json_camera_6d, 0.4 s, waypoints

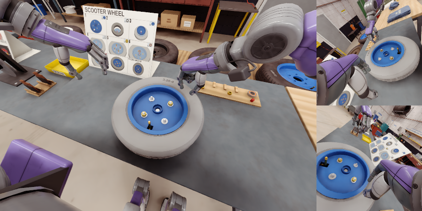R 102 -59 374, -2 57 82, -74 -56 37, 14, tips 15 26 124, 16 67 125, 7 43 74, -10 40 66. L -213 -104 336, 0 58 81, -93 29 -21, 60, tips 15 -9 124, 21 -85 125, 4 -84 125, -12 -85 122. Base. Head 19 55. Camera 411, 0 -58 -81
{"right": {"position": [0.102, -0.059, 0.374], "rotation": [-0.673, 0.602, -0.429, -0.739, -0.563, 0.369], "gripper": 0.014, "thumb": [0.015, 0.026, 0.124], "index": [0.016, 0.067, 0.125], "middle": [0.007, 0.043, 0.074], "ring": [-0.010, 0.040, 0.066]}, "left": {"position": [-0.213, -0.104, 0.336], "rotation": [0.359, 0.760, -0.542, -0.933, 0.294, -0.207], "gripper": 0.060, "thumb": [0.015, -0.009, 0.124], "index": [0.021, -0.085, 0.125], "middle": [0.004, -0.084, 0.125], "ring": [-0.012, -0.085, 0.122]}, "base": [0.000, 0.000, 0.000], "head": [0.333, 0.952]}

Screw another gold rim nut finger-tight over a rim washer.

{"right": {"position": [0.240, -0.086, 0.422], "rotation": [-0.532, 0.692, -0.489, -0.847, -0.450, 0.284], "gripper": 0.013, "thumb": [0.015, 0.026, 0.124], "index": [0.015, 0.067, 0.125], "middle": [0.007, 0.044, 0.074], "ring": [-0.010, 0.040, 0.066]}, "left": {"position": [-0.214, -0.104, 0.336], "rotation": [0.359, 0.760, -0.542, -0.933, 0.293, -0.208], "gripper": 0.060, "thumb": [0.015, -0.009, 0.124], "index": [0.021, -0.085, 0.125], "middle": [0.004, -0.084, 0.125], "ring": [-0.012, -0.084, 0.122]}, "base": [0.000, 0.000, 0.000], "head": [0.333, 0.951]}
